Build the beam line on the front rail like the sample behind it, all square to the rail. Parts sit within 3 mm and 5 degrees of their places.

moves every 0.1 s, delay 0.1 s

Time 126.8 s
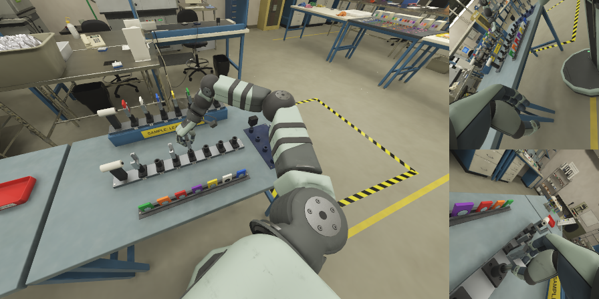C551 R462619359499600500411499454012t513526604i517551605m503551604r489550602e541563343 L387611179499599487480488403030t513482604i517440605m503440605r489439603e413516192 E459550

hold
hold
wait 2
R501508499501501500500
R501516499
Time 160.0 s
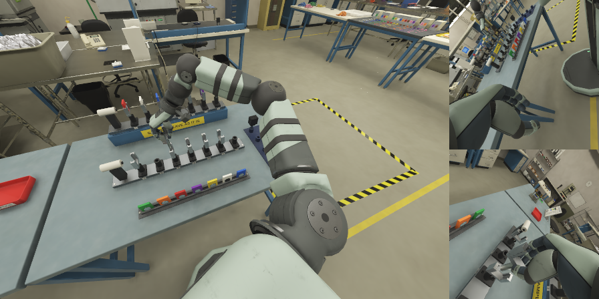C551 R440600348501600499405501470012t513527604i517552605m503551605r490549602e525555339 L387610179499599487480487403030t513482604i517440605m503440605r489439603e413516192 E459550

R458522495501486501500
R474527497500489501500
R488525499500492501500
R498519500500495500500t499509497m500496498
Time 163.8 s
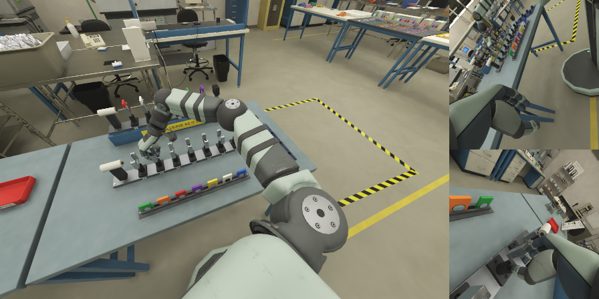C551 R427626345501600499413500451012t513527604i517552605m503550605r490549602e508567336 L387611179499599488480488403030t513482604i517440605m503440605r489439603e413516192 E459550

Rt500499500i500501500m500501500r500501500
hold
R502501500i500501500m500501500r500502500
Rt500499500i500501500m500501500r500502500
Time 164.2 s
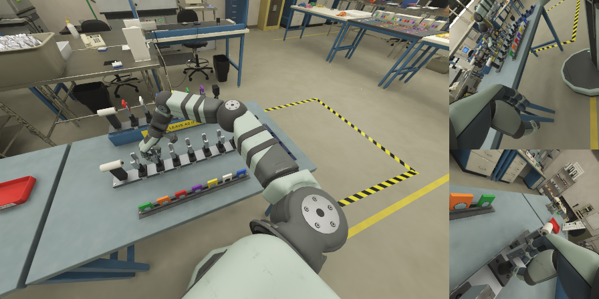C551 R427627345501600499413500450015t513525604i517553605m503551605r490550602e508567336 L387611179499599488480488403030t513482604i517440605m503440605r489439603e413516192 E459550

Rt500497500i500503500m500503500r500503500
R501499499t500493500i500506500m500508500r500508500
R501498499t500494500r500509500
R501490499m500506500r500508500
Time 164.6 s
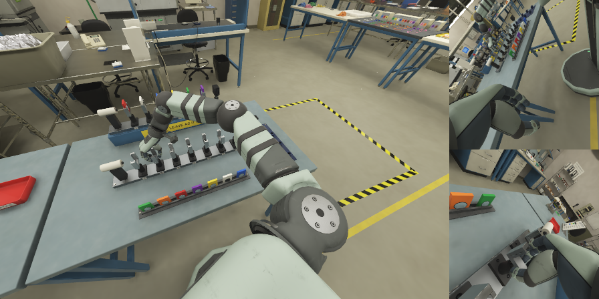C551 R427627345501600499413500450026t513520604i517558605m503558605r490557602e508567336 L387611179499599488480488403030t513482604i517440605m503440605r489439603e413516192 E459550

R502480500i500502500
R502475500
R502476500
R502484499
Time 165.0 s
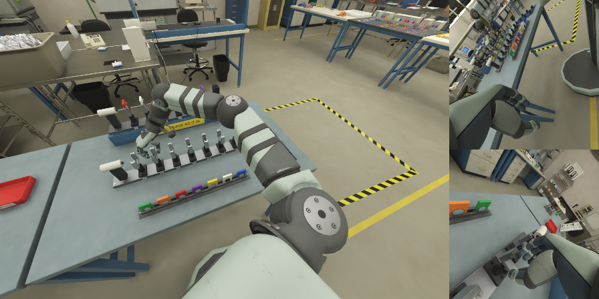C551 R427618345500600499413500450030t513518604i518560605m503560605r490561602e508562336 L387611179499599488480488403030t513482604i517440605m503440605r489439603e413516192 E459550

hold
hold
hold
hold
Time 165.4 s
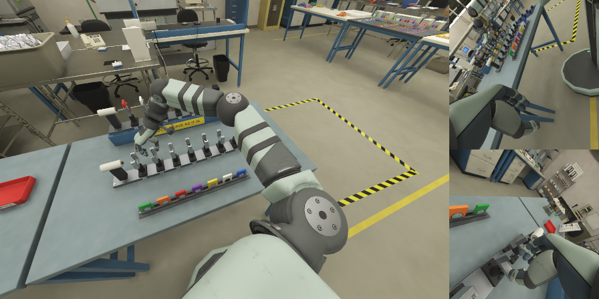C551 R427616345501600499413500450030t513518604i518560605m503560605r490561602e508561335 L387611179499599488480488403030t513482604i517440605m503440605r489439603e413516192 E459550

hold
Rt500498501i500504501m500501501r500499500
Rt500489502i501513502m500508502r500492496
Rt500479501i502521501m501518502r501478482
Rt500476499i502521499m502525500r502474465
